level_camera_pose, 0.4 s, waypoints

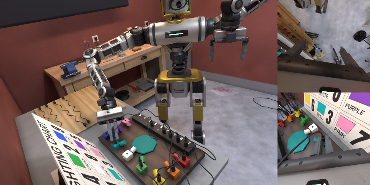R -171 461 509, 15 59 -79, -98 0 -18, 11. L 350 265 714, 0 100 0, 97 0 -23, 110. Base. Camera 524, -7 47 88, 99 15 0
R457615377515559421402500482011 L588566429500600500597500477110 B500500500

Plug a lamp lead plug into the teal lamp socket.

R457615377515559421402500482022
